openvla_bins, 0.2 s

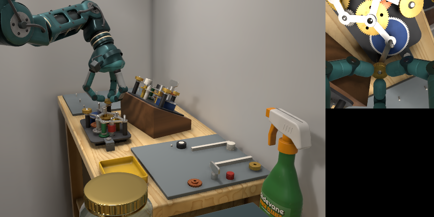R -153 -21 1025, 0 94 33, -77 -21 60, 19, tips 0 -18 136, 16 9 137, -15 9 137. Base. Camera 379, 1 -95 -32

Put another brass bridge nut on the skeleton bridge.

128 126 128 128 145 134 7 128 124 131 133 131 132 123 131 132 128 128 128
